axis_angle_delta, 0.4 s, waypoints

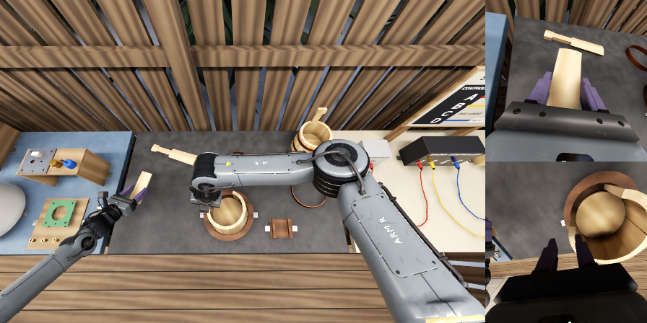R 367 136 991, -1 19 -98, -12 -98 -18, 35. L 450 461 884, 81 -29 -51, -29 -95 8, 55. Base. Head 0 66. Camera 219 0 1708, 41 0 -91, 0 -100 0

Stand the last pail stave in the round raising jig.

right position: 1.0 1.6 1.8; rotation: 0.91 0.05 0.41 22.6; gripper: 3.6
left position: -4.0 -9.5 4.1; rotation: -0.28 -0.38 -0.88 29.9; gripper: 4.5
base: 0.0 0.0 0.0
